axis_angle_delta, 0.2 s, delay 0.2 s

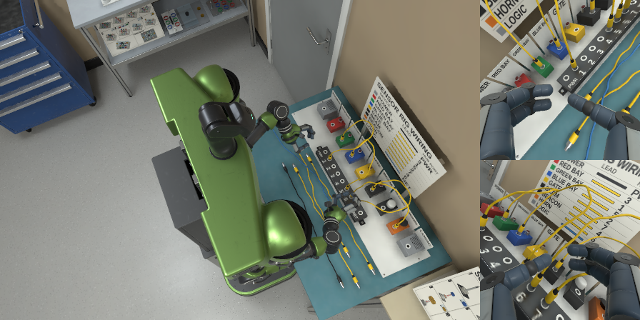R 460 -90 988, 90 43 5, 29 -70 66, 21, tips 0 -20 129, 12 18 130, -12 19 130. L 418 197 982, 68 -33 -65, -69 -59 -42, 20, tips 0 19 129, 12 -18 130, -12 -18 130. Base. Camera 8 -379 2434, 6 40 -92, 92 -39 -11

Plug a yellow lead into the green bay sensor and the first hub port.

right position: 7.0 -7.8 0.2; rotation: -0.99 0.02 0.13 22.0; gripper: 2.1; thumb: 0.0 0.0 0.0; index: 0.0 0.0 0.0; middle: 0.0 0.0 0.0
left position: -7.8 -1.6 -2.5; rotation: 0.85 0.43 -0.29 25.4; gripper: 2.0; thumb: 0.0 0.0 0.0; index: 0.0 0.0 0.0; middle: 0.0 0.0 0.0
base: 0.0 0.0 0.0
